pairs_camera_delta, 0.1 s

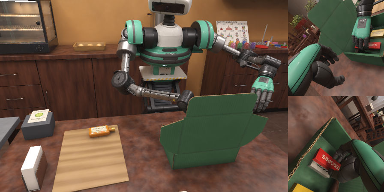R 272 194 824, 4 98 21, 98 -7 16, 27, tips 15 25 125, 21 68 125, 4 67 125, -13 63 121, -27 64 110. L 460 46 811, -16 96 23, 56 -11 82, 42, tips 15 -18 125, 21 -75 125, 4 -75 125, -13 -75 122, -28 -78 109. Base. Camera 1331, 2 -90 -44

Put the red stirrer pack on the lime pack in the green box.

R: position x=-2 y=+7 z=+3 rotation rx=+0.2 ry=-0.2 rz=+0.4 grip=+5 thumb thumb_x=+0 thumb_y=-2 thumb_z=+0 index index_x=+0 index_y=+5 index_z=+1 middle middle_x=+0 middle_y=+3 middle_z=+1 ring ring_x=+0 ring_y=+3 ring_z=+0 little little_x=+0 little_y=+3 little_z=+0 | L: position x=+0 y=+1 z=-1 rotation rx=+0.1 ry=+0.0 rz=+0.0 grip=+1 thumb thumb_x=+0 thumb_y=+0 thumb_z=+0 index index_x=+0 index_y=+0 index_z=+0 little little_x=+0 little_y=+0 little_z=+0 | base forward=+0 left=+0 turn_left=+0.0
